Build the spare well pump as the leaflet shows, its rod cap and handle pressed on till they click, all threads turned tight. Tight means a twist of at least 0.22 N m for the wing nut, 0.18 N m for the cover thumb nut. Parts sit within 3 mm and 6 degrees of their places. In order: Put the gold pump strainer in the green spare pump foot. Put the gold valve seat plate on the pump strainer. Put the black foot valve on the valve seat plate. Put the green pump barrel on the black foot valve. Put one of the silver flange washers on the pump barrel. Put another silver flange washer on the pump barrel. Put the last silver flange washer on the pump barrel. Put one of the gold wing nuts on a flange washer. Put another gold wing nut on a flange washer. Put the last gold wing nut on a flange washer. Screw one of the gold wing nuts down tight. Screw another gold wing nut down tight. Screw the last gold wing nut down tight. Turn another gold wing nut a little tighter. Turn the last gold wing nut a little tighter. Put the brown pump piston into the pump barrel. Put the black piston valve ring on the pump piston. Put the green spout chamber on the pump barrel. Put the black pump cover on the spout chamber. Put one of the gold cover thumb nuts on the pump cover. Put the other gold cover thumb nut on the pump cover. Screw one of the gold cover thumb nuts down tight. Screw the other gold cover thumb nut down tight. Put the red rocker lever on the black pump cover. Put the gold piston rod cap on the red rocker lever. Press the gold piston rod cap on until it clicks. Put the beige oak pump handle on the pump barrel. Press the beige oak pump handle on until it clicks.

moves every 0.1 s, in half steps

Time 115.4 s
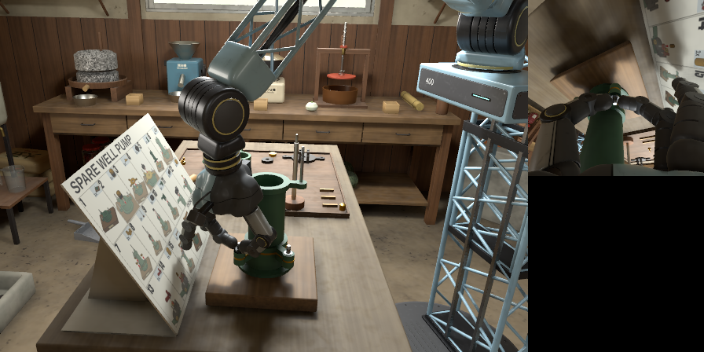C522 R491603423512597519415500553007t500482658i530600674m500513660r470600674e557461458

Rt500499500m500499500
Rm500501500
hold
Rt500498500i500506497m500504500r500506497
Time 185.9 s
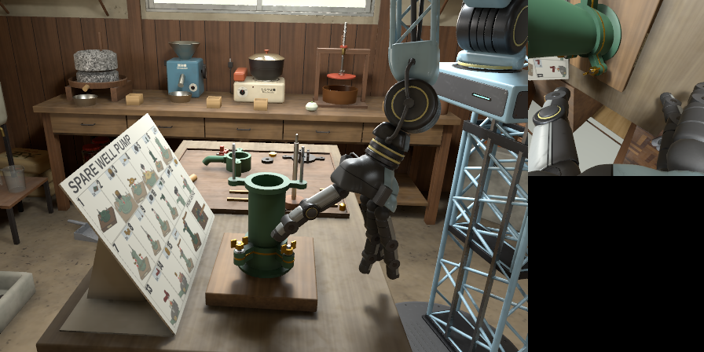C522 R530598415455589493588546512152t500408676i530625657m500591678r470625657e569432470

R464494448502556500500e457552493
R452498448500562500500e460560481
R442498447500568500500e474564467
R436498448500572500500e476570463
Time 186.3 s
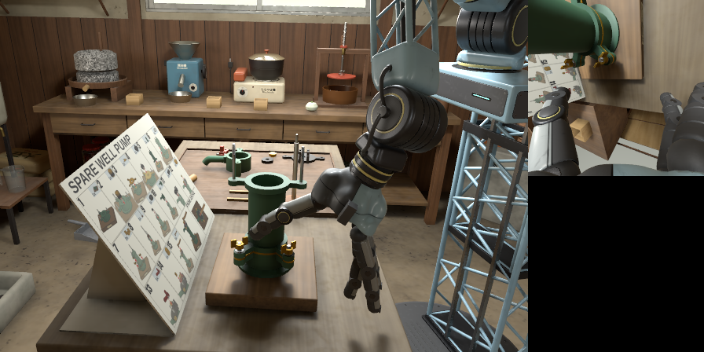C522 R519597404458589515584545470152t500407676i530625657m500591678r470625657e561444466

R428500460500572500500e476576461
R431506474502564500500e484570462
R459522493500542502500
R487532507500522502500
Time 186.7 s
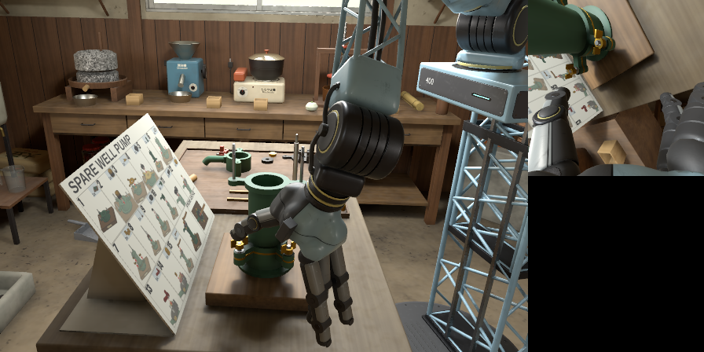C522 R508600400468589531565545439152t500407676i530625657m500591678r470625657e557459459

R498524514500510502500
hold
R500502502
hold
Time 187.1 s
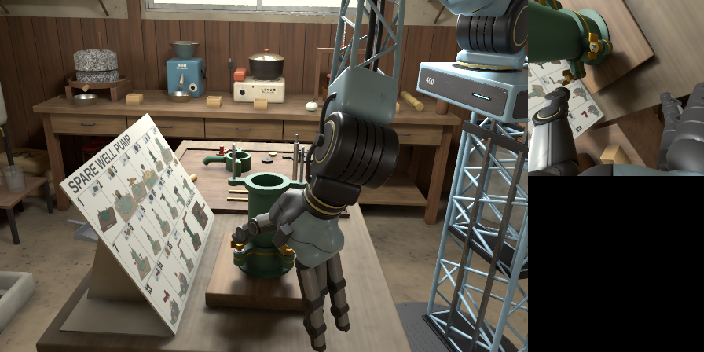C522 R508602401468589532563545437152t500407676i530625657m500591678r470625657e556461458

hold
R500500500
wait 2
R504508504
R505518507
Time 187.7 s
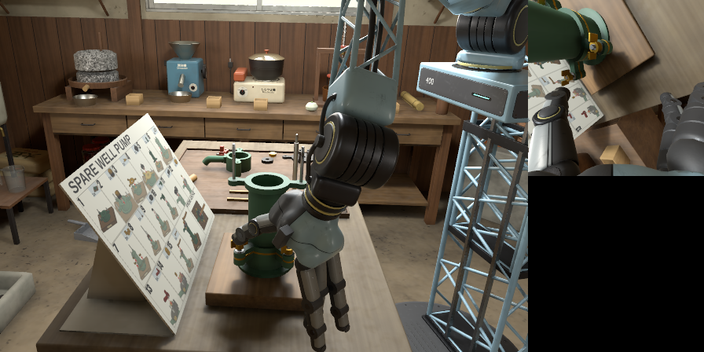C522 R508603402468589532563545437152t500407676i530625657m500591678r470625657e556461458

R504518504
R498512502
R485506504
R473502507
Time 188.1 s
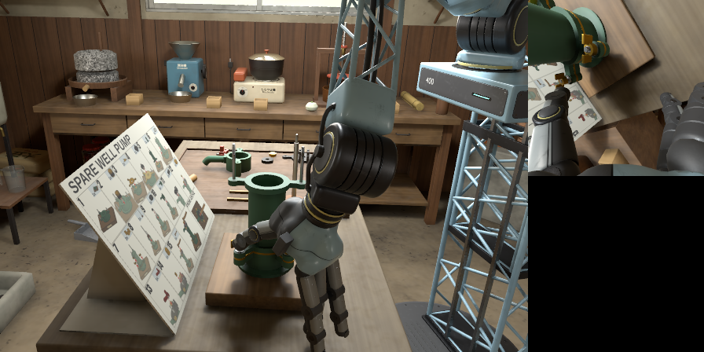C522 R508606402468589532563545437152t500407676i530625657m500591678r470625657e556463457

R468500514
R473500523
R484500530
R496500536t500499500
